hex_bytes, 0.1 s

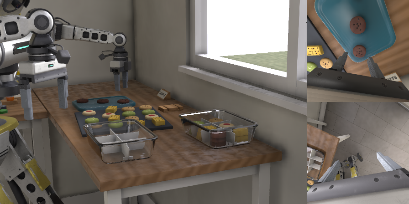R -264 268 1116, 1 100 0, -50 0 -86, 110. L -151 403 2064, -1 100 -1, 40 1 92, 60. Base. Camera 1268, -1 22 97, 100 3 0

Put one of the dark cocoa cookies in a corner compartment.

8008008008008008000007F180B83D800800800738800800800
